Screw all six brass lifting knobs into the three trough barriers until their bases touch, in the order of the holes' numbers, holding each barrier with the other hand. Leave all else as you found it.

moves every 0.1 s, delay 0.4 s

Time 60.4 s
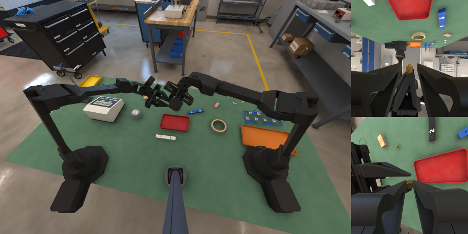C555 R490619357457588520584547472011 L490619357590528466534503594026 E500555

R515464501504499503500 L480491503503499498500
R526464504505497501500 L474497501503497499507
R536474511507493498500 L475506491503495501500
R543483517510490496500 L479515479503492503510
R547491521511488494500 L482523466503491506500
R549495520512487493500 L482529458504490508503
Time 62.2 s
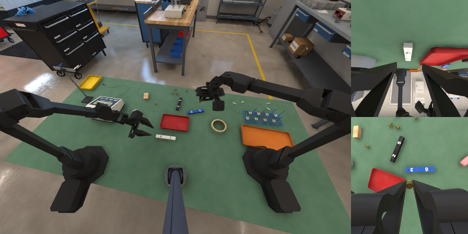C555 R536626367474593526595519527011 L465649331583554487514503599044 E500555

hold
R502490502
L502494500501500498497
L505498500
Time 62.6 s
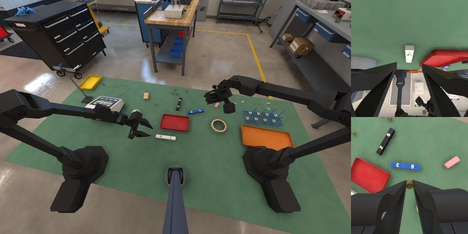C555 R546630366479594526592510538011 L464649330582555487513504599044 E500555

L510504501501500498494
L514513500
L518519499
L519519500
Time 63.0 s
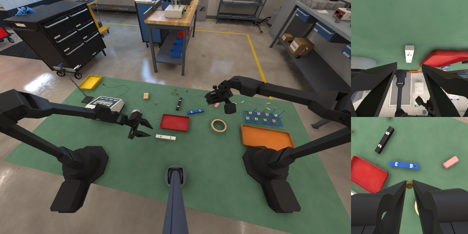C555 R547630366479594526592510539011 L464649330582555487513504599041 E500555

L519517501
L515512502
L512507503
hold
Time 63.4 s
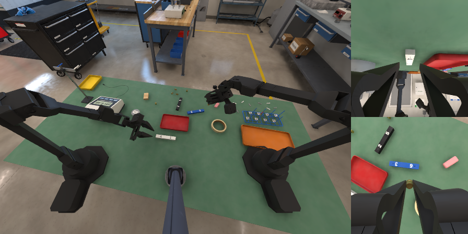C555 R547630366479594526592510539011 L467653330582555487513503599035 E500555

L507498503
hold
hold
L506496502501501498465
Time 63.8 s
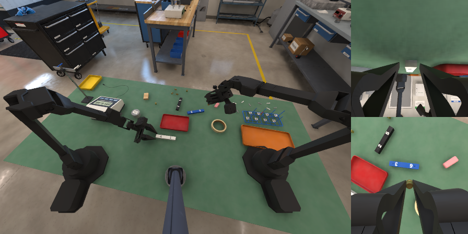C555 R547630366479594526592510539011 L470660329582555487513504599035 E500555

hold
hold
hold
L505496505502499499500
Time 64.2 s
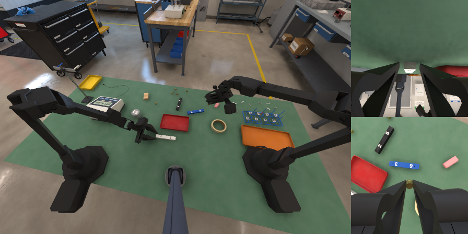C555 R547630366479594526592509539011 L471660329583555487513504599035 E500555

hold
hold
L504496504
hold
hold
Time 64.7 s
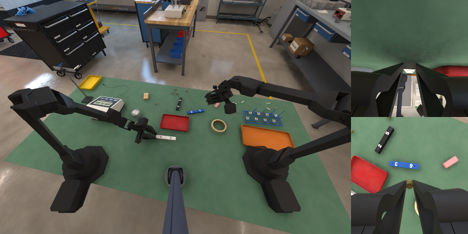C555 R547630366479594526592509539011 L471660329583555486514504599019 E500555

R491492500502497501500
R480494497500495500500
R465497491498490498500 L503497503
R451500484497486496500
R443503477496484495500 L503498503501500498500
R438505471496483494500
R439508467496482494500 L503499502
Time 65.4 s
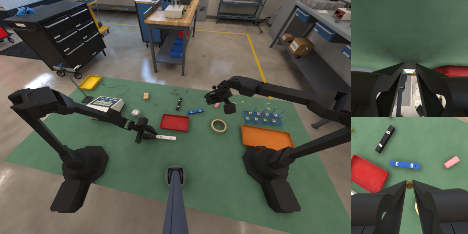C555 R545630366480595525591509540011 L471660329583555487513504599019 E500555

R440509463496482494500
R443511460496482494500
R445511457496482494500
R447512454496482494500
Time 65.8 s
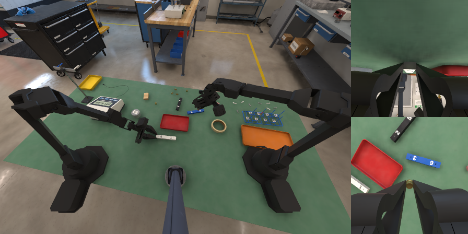C555 R529634358484597516584505554011 L471660329583554487513504599019 E500555

R450511452497483494500
R455510452497484494500
R460509454498485494500
R468505462498487496500
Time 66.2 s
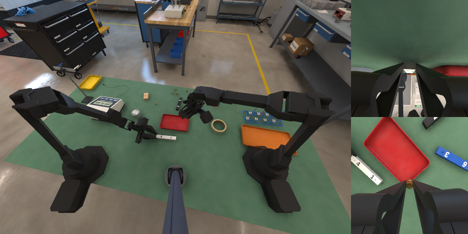C555 R513640345491599507573502569011 L471660329583554487513504599019 E500555

R476502472499491498500
R484497484500494500500
hold
hold
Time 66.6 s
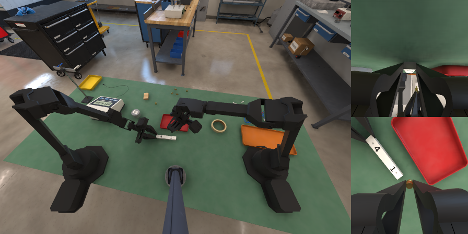C555 R500646330499600502560499580011 L471660329583553487513504599019 E500555

hold
R493492502
R492494503501498503500
R491497505502498503500
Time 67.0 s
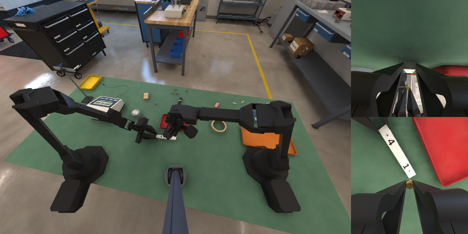C555 R497649325502600501555498583011 L471660329583553487513504599019 E500555

R490500507502497503500
R489502508502497503500
R489503508502497503500
R490501508
R492499508
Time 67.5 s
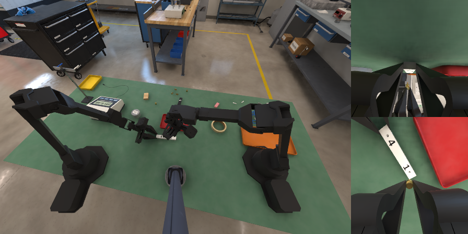C555 R496649325502600501554498584011 L471660329583553487513504599019 E500555

R493495507502499503500
R494493506
hold
hold
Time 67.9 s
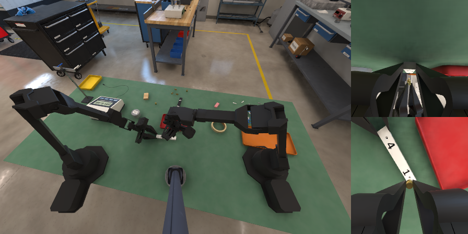C555 R495653326502600502552497586011 L471660329583553487513504599019 E500555

R496493502500500502500
R498495501499500502500
R498497500499500501500
R498498501499500501500
R499500501
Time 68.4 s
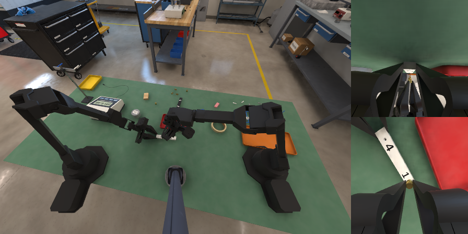C555 R494654327502600503551496586011 L471660329583553487513504599019 E500555

R498499502
R498497502
hold
hold
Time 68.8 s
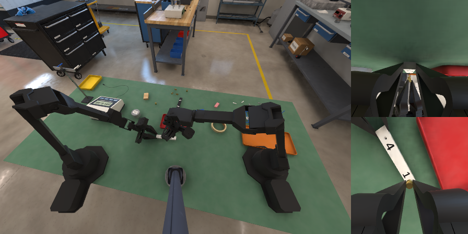C555 R494655326502600502551497586011 L471660329583553487513504599019 E500555

hold
R501496503500500500500
R503497503501500499500
R503498504
R502498504501500499500
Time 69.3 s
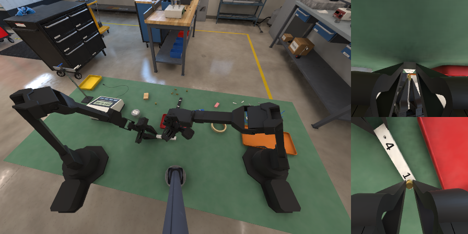C555 R494656326502600502551497586011 L471660329583553487513504599019 E500555

hold
hold
hold
hold
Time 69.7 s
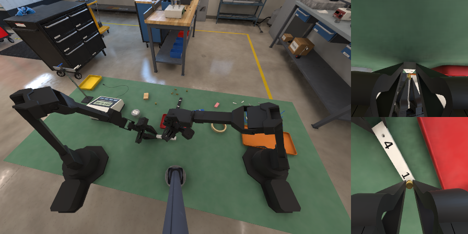C555 R494657326503600502551497586011 L471660329584553487513504599019 E500555

R501495504501524501500
R501495504502549503500
R501494504503568504500
R501493504503574505500
R501492504504576505500
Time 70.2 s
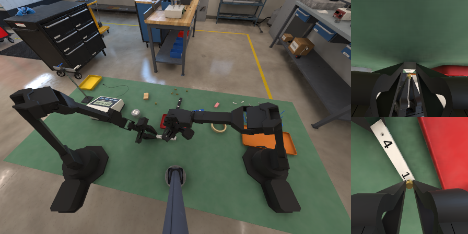C555 R495657326504600502551496586011 L472660329584553487513504599019 E500555

R501491504504577505500
R501491504504577504500
R501491503503576504500
R501491503503575504500
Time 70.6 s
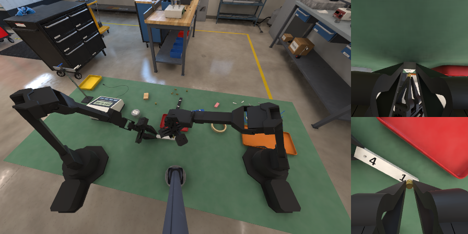C555 R495657326503600502592496539011 L472660329584553487513504599019 E500555

R501491503503576504500
R501491503503576504500
R500491503502572504500
R500491503502551504500
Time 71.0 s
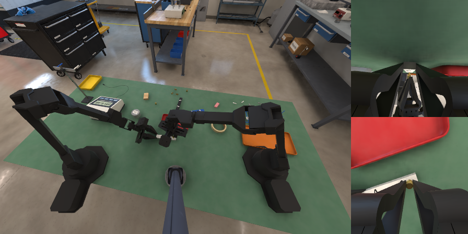C555 R495657326502600503588500453011 L472660329584553487513504599019 E500555

R500491503502528503500
hold
hold
R500491503501523502500
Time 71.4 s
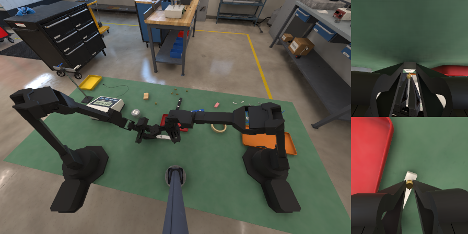C555 R495657326502600504520503402011 L472660329584553487513504599019 E500555

R501491503502545503500
R500491503502562504500
R500491503502566504500
R500491503502567504500
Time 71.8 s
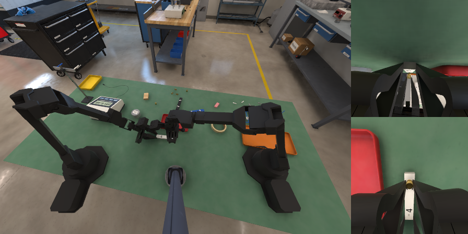C555 R495657326502600504497504400011 L472660329584553487513504599019 E500555

R500491503502568504500
R500492503502568504500
R500492503502568504500
R500492503502568504500
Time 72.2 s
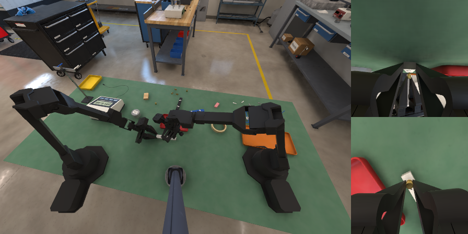C555 R495657326502600504442505419011 L472660329584553487513504599019 E500555

R500492503502568504500
R499492503502568504500
R499492504502568504500
R499492504502568504500
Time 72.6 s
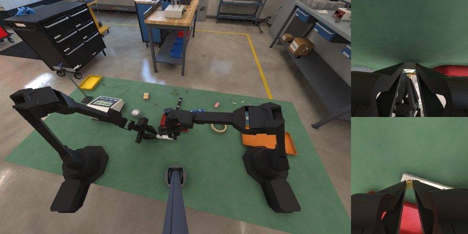C555 R495657326502600504401503484011 L472660329584553487513504599019 E500555

R499492504502568504500
R499491504502568504500
R499491504502565504510
R499491504501547503500
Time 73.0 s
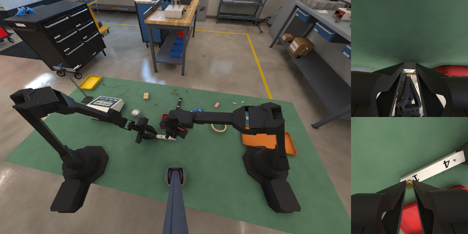C555 R495657326502600504419500558011 L472660329584553487513504599019 E500555

hold
R497491504501510503500
R497491504501499503500
R497491503500477502500
